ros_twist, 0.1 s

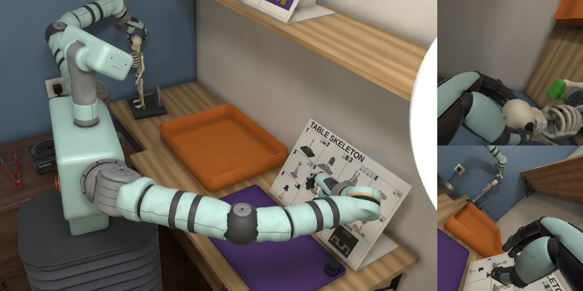R 556 -300 262, 0 50 -87, 0 87 50, 25, tips 13 21 105, 17 58 105, 4 58 105. L 307 739 337, -4 30 -95, -100 -6 3, 38, tips 10 -12 104, 19 -62 105, 3 -63 105. Base. Camera -21 -1072 1059, 30 76 -57, 94 -35 2

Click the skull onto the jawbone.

right_twist: {linear: {x: 0.001, y: 0.005, z: 0.001}, angular: {x: 0.00, y: 0.00, z: 0.00}}
right_gripper: {position: 0.025}
right_thumb: {thumb_x: 0.000, thumb_y: 0.000, thumb_z: 0.000}
right_index: {index_x: 0.000, index_y: 0.000, index_z: 0.000}
right_middle: {middle_x: 0.000, middle_y: 0.000, middle_z: 0.000}
left_twist: {linear: {x: 0.002, y: -0.005, z: 0.032}, angular: {x: 0.00, y: 0.00, z: 0.00}}
left_gripper: {position: 0.023}
left_thumb: {thumb_x: 0.000, thumb_y: 0.000, thumb_z: 0.000}
left_index: {index_x: 0.000, index_y: 0.000, index_z: 0.000}
left_middle: {middle_x: 0.000, middle_y: 0.000, middle_z: 0.000}
cmd_vel: {linear: {x: 0.000, y: 0.000}, angular: {z: 0.00}}
